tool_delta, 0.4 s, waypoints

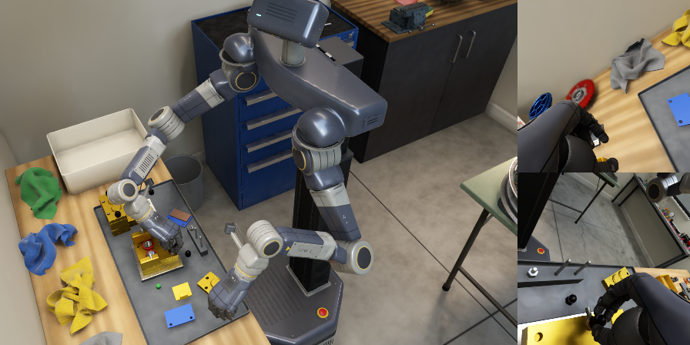R -273 1187 868, -1 99 -10, 96 -2 -27, 9, tips 15 36 124, 24 60 125, 6 60 124, -11 43 56, -22 42 51. L -83 1076 595, 0 100 0, 78 0 63, 12, tips 15 -28 124, 15 -66 126, 6 -43 74, -10 -40 66, -22 -39 60. Base. Camera 1272, 0 71 71, 100 0 0

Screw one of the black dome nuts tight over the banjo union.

R502501500510497600491t502517494i497489496m500492496r500500500l500500500 L500500500500500500499t500501500i500500500m500500500r500500500l500500500 B500500500
